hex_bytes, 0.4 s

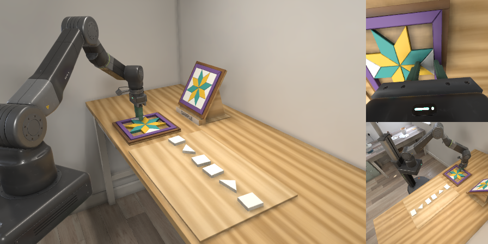R -241 547 1331, 0 100 0, -49 0 87, 37. Base. Camera 584, -1 40 92, 100 4 0

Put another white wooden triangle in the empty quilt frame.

8008008008028017F2877800800800
